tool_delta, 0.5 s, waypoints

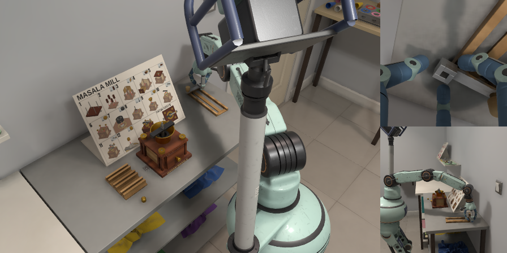R 68 1017 1394, -3 99 14, -77 6 -63, 40, tips 0 -28 147, 24 14 146, -25 14 147. Base. Camera 1049, 1 68 73, 100 -2 0

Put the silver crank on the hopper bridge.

R500500500499500501480t500511500i492495501m511494500 B500500500
